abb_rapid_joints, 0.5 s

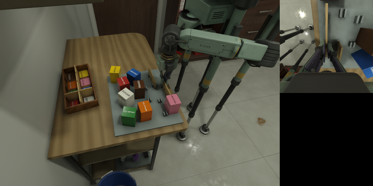R joints -118 100 69 146 67 93 61, 414 171 861, 0 0 -100, 100 -3 0, 4. Torso joints 581. Base. Camera 681 687 1410, -17 -64 -75, -97 26 1
MoveAbsJ [-118.1,100.1,69.0,146.2,66.8,92.9,61.4], vmax, fine, tool0;
g_MoveTo 4.1;
Set_torso [580.9];
Set_base [0.0,0.0,0.0];

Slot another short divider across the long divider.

MoveAbsJ [-108.4,107.8,61.0,135.4,56.9,96.1,60.2], vmax, fine, tool0;
g_MoveTo 0.0;
Set_torso [579.6];
Set_base [0.0,0.2,0.0];
